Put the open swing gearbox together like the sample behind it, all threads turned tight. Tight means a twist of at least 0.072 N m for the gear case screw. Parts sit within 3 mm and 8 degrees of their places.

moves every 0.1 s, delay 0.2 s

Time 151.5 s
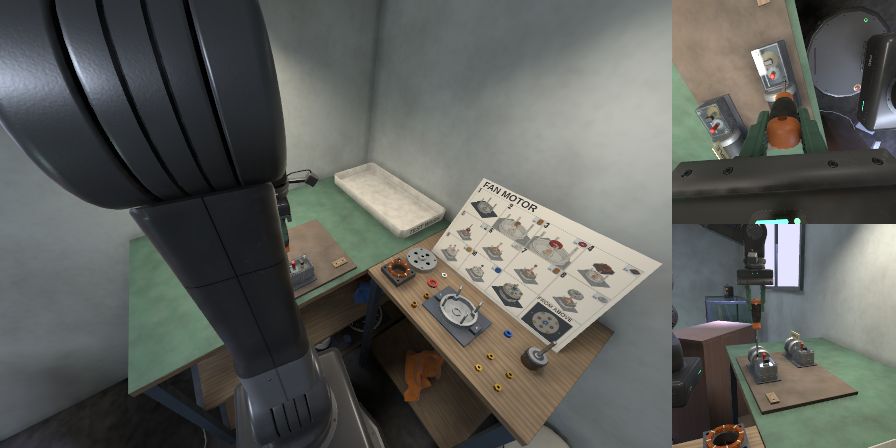C540 R466609369500600501528501404031e481507288

R500500500500495500500
R500500500500477500500
hold
hold
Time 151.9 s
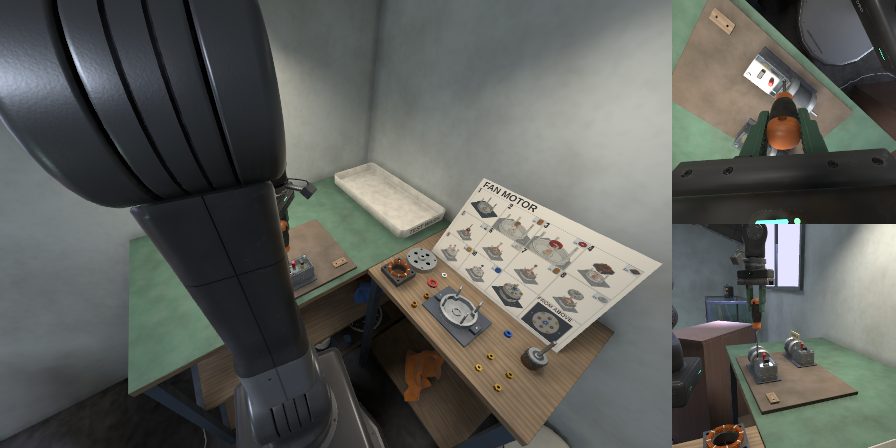C540 R466609369500600501490501401031e481507288

hold
R500499499500503500500
R500499499500507500500
R500496499
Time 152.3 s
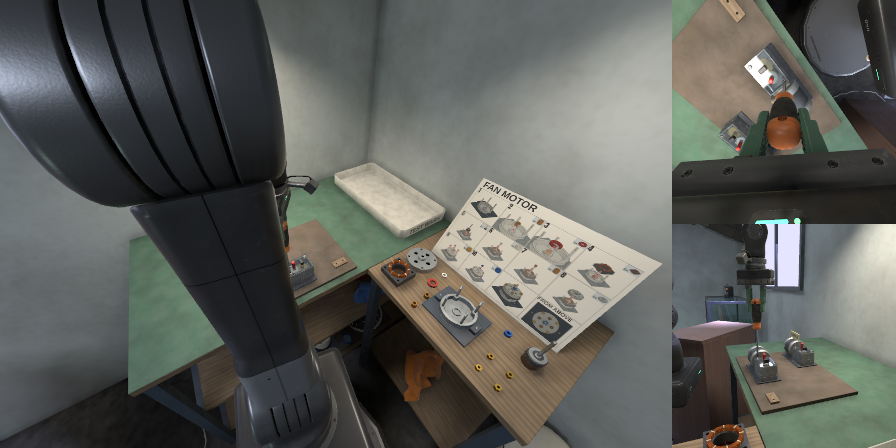C540 R466609369500600500499500400031e481507288

R500493500
R500490501500498500500
R500489503500494499500
R501485508501483498500
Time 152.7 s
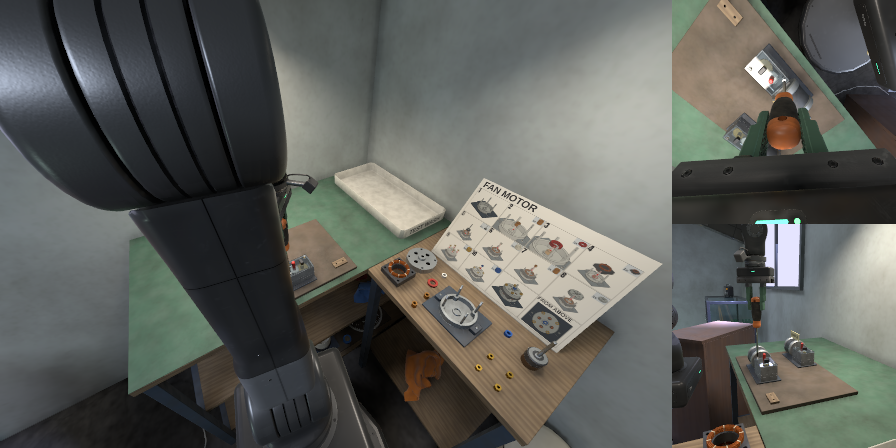C540 R466607369500600500494500400031e482507287

R501482514502470497500
R501486520503459496500
R501494524503452495500
R502499526502449494500
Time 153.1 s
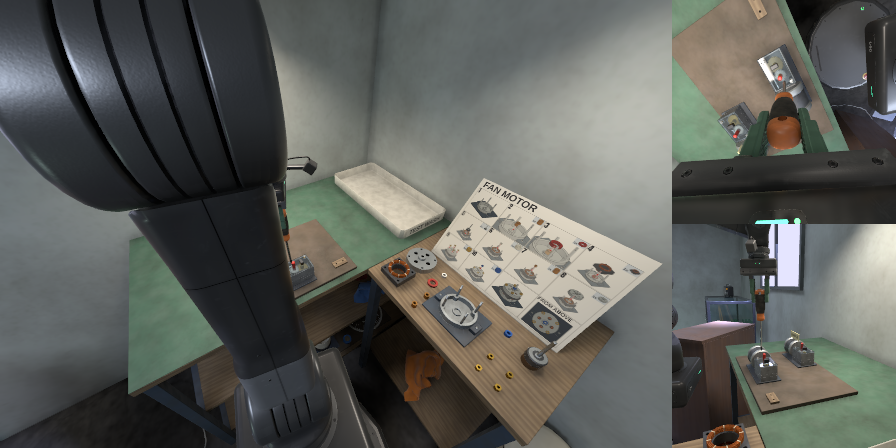C540 R466601373502600503525502403031e482507287

R502500526501448493500
R502499526501448492500
R501499525500448491500
R502499525500448490500
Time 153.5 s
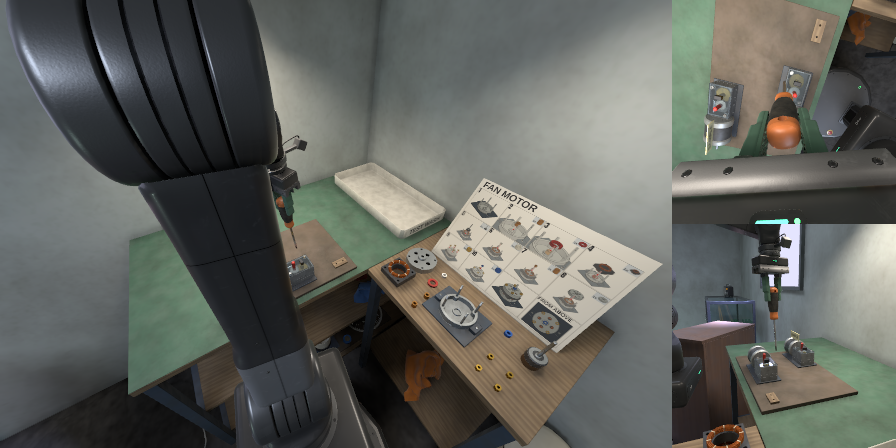C540 R467600384507599509584499446031e479508294

R501500525499448490500
R502499525498448489500
R502499525498449487500
R502499525497449487500
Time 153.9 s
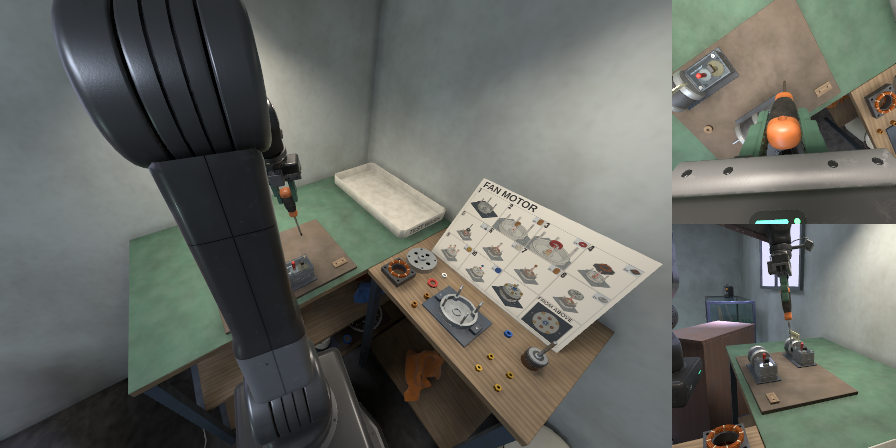C540 R467600395512598515597485519031e476509301

R501499524496449486500
R502501525496449485500
R502505524495450485500
R502515525494451484500
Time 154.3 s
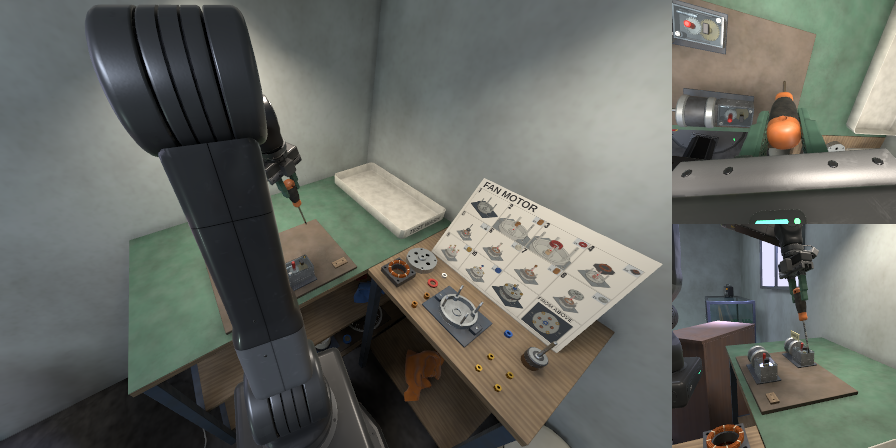C540 R468600406517596522553472580031e474510308

R502526525494451483500
R502536525493451482500
R502541524493452481500
R502540522493455482500
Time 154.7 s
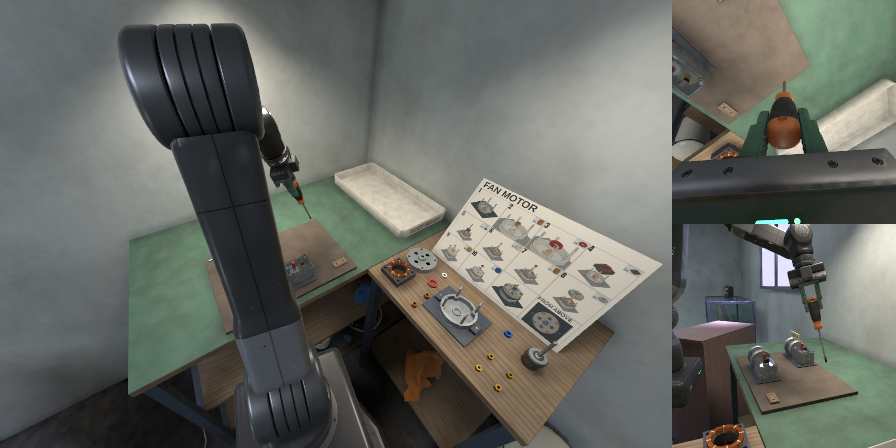C540 R468608417522593528480476595031e470513318

R501535519493461484500
R501524513495474489500
R501513506498486494500
R501503501500494498500
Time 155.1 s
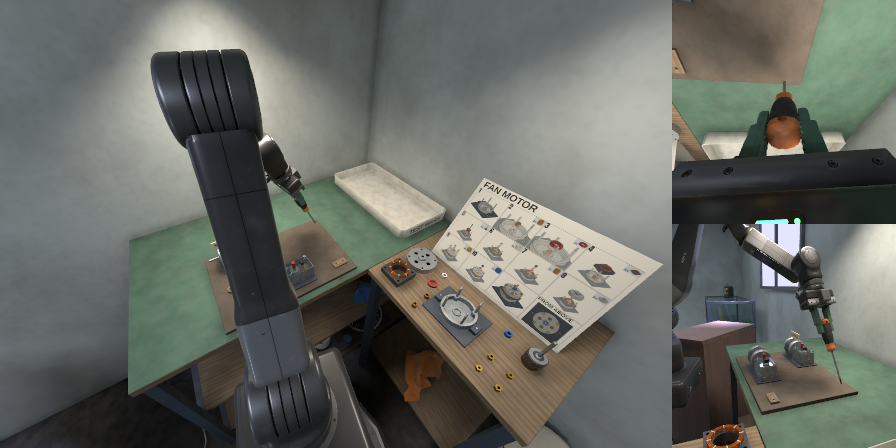C540 R468625426527591533425497567031e466519331

R501500499500498499500
hold
hold
R500502499
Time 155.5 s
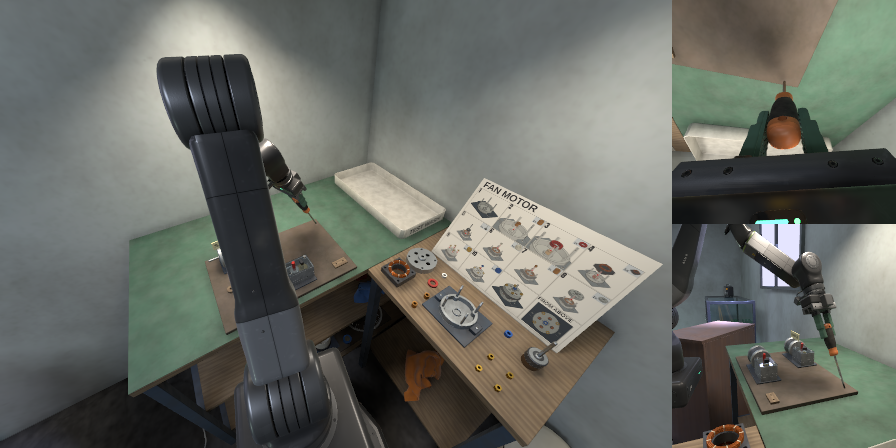C540 R469627427527590535420501560031e465521334

R500504499
R498504497500500501500
R496504494499500502500
R491508487496500503500
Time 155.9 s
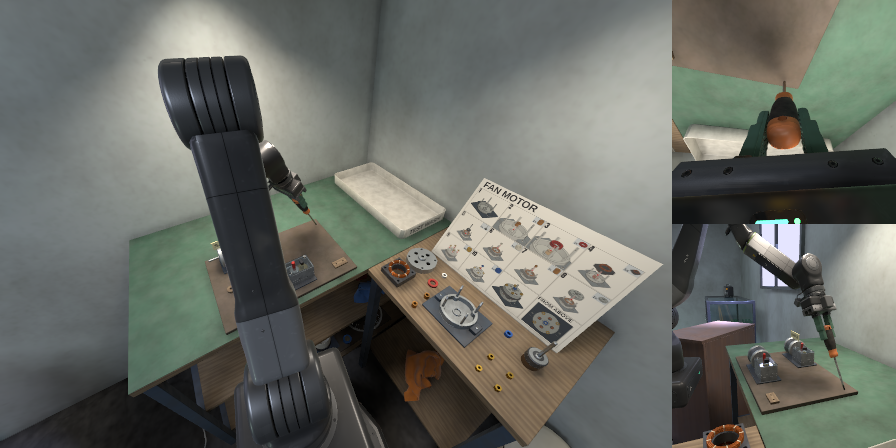C540 R469628427527590534420501560031e465521334

R486515481493500505500
R483520477491500507500
R483524476490500507500
R484527478490500507500
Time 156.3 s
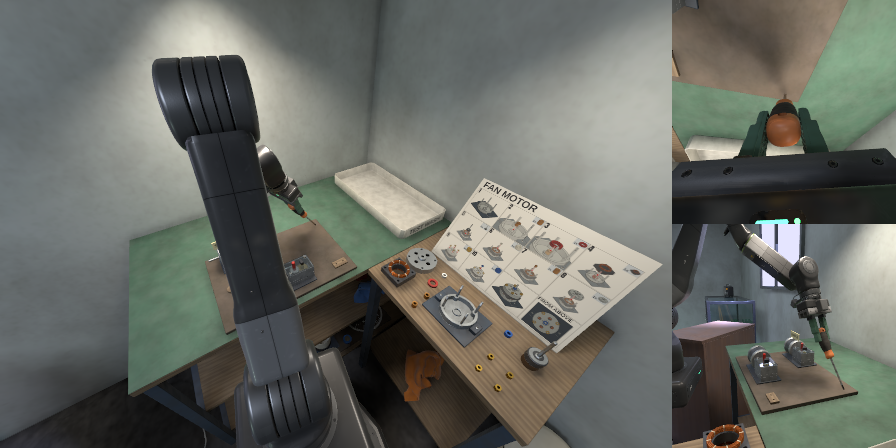C540 R464632422523592530420500560032e464521334

R485529480491500507500
R486531482491500508500
R488531483491500508500
R490532486491500507500
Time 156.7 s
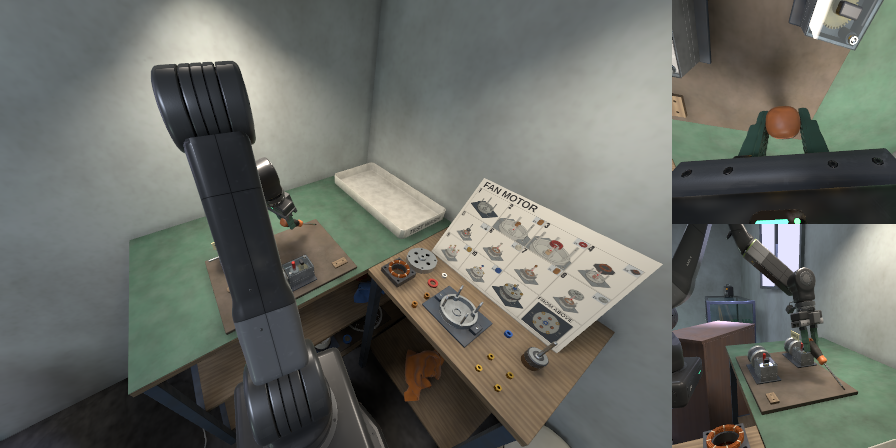C540 R458643413515597519420501560032e461523336

R492533488491500507500
R494532491491500507500
R496528493493500506500
R498519495495500504500
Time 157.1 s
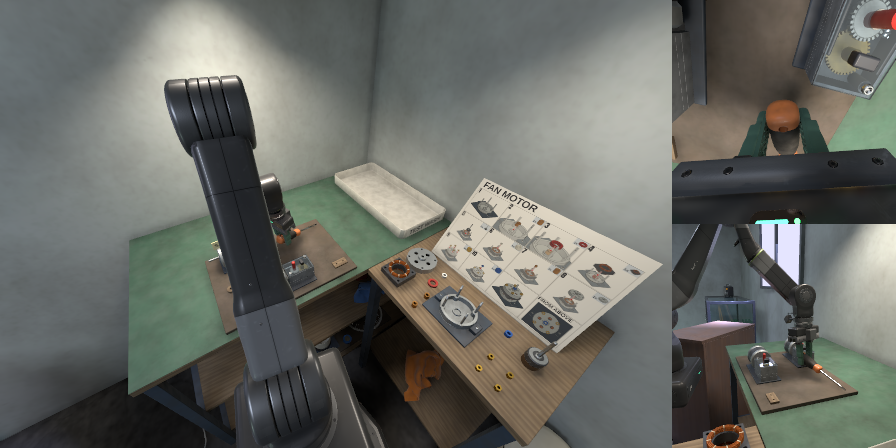C540 R454657408505600506420500560032e458528343

R499509497497500503500
R499503499
R500501499
hold
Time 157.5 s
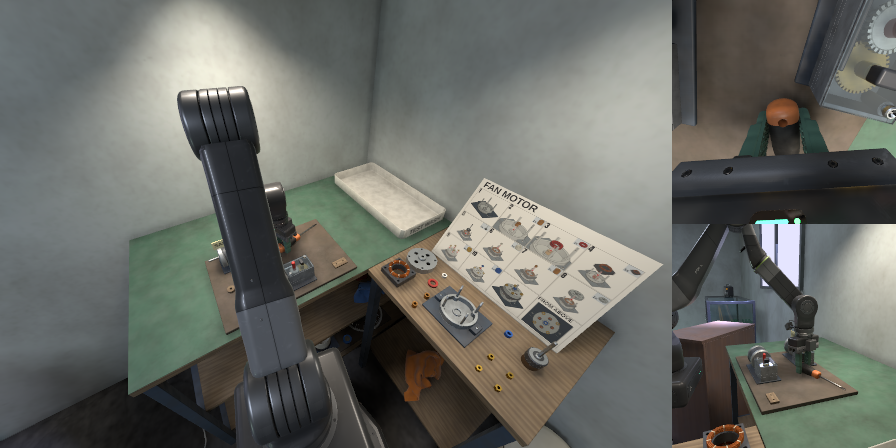C540 R453664407501600501420500560031e457532349

hold
R500500499499500500515
hold
hold
hold
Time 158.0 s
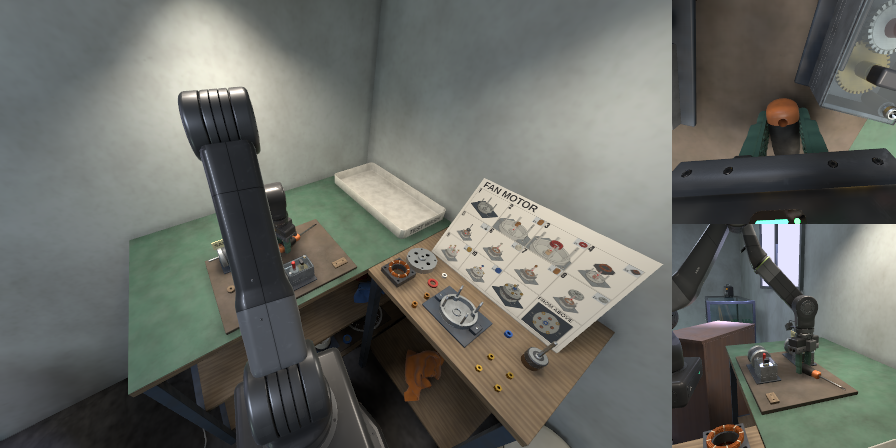C540 R453664407501600500420501560031e457533349

hold
hold
hold
hold
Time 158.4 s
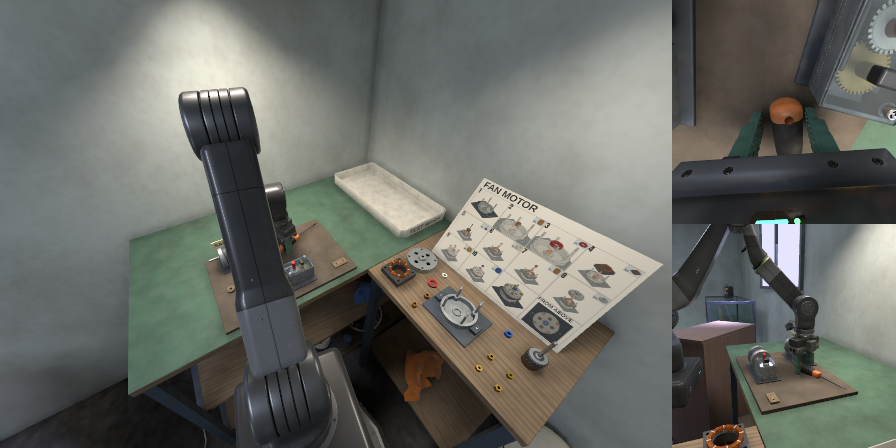C540 R453664407501600500420501560046e457533350

R500487499
R500472499
R500457499
R500450499
R500454500
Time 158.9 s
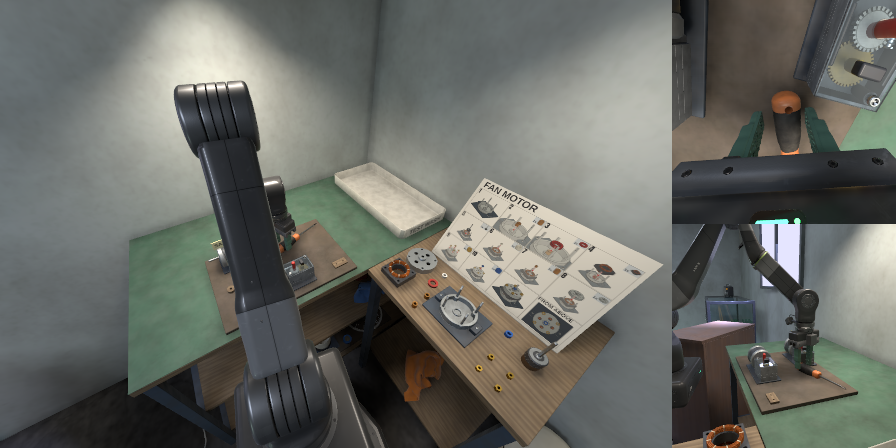C540 R453657406501600500420501560046e459530346

R500466499
R500482499
R500493500
hold
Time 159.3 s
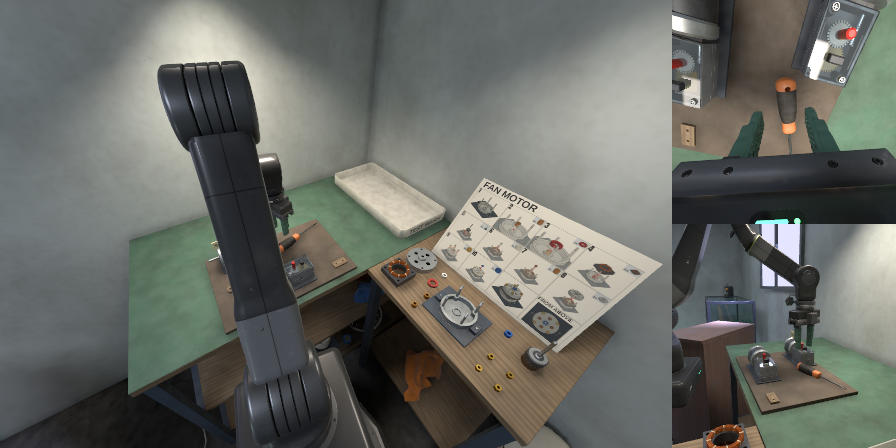C540 R453640407501600500420500560046e462523336

hold
hold
hold
hold
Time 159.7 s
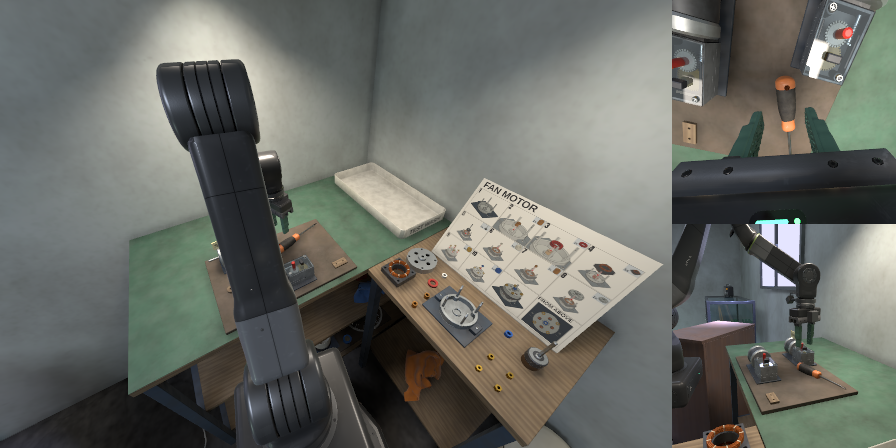C540 R453639407501600500420501560046e463522336

hold
hold
hold
hold
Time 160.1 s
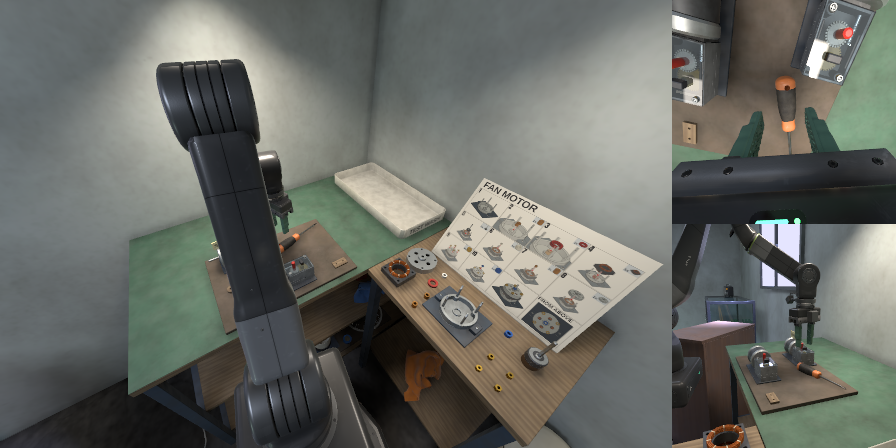C540 R453639407501600500420501560046e463522336

hold
hold
hold
hold
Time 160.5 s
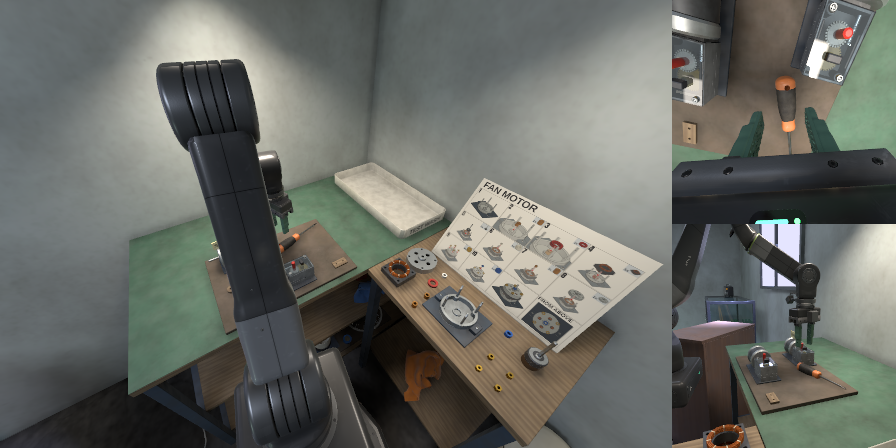C540 R453639407501600500420501560046e463522336

done
